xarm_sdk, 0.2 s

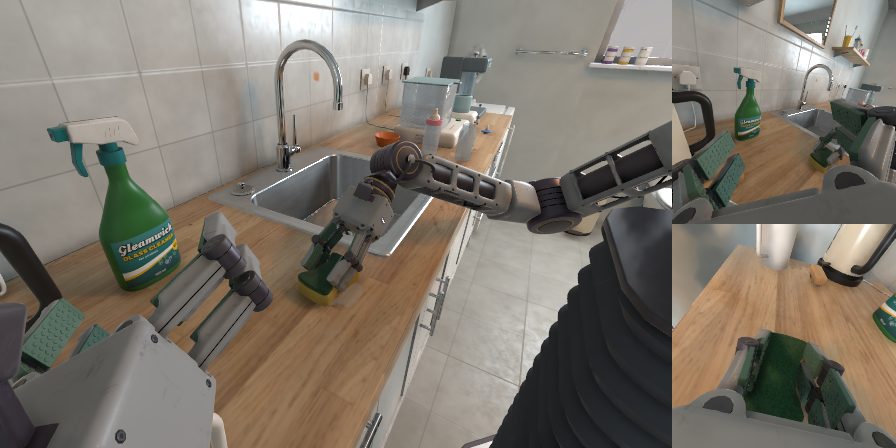R 570 94 198, 15 80 -58, 98 -18 0, 45. L 552 359 375, 69 -72 -7, -63 -64 44, 112. Camera 353 451 532, 42 -75 -51, -86 -50 2
right.set_servo_cartesian([570.4, 93.8, 197.6, -179.7, -54.6, 79.3])
right.set_gripper_position(342)
left.set_servo_cartesian([551.6, 359.2, 375.2, 99.2, -63.5, 35.4])
left.set_gripper_position(850)

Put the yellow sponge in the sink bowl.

right.set_servo_cartesian([530.3, 100.5, 194.9, -179.6, -53.7, 79.3])
right.set_gripper_position(331)
left.set_servo_cartesian([551.4, 359.0, 375.4, 99.2, -63.6, 35.3])
